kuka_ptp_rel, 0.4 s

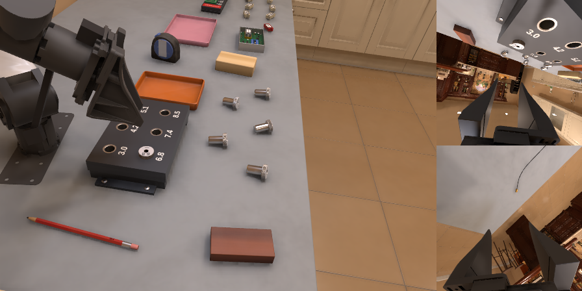R joints -14 -22 124 46 78 28, 328 -306 135, 55 9 -83, 50 76 41, 75. L joints 48 -58 149 43 137 40, 251 243 128, 87 12 -48, -17 98 -7, 44. Camera 343 -180 437, 7 75 -65, 100 -2 9

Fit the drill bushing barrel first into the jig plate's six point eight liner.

END
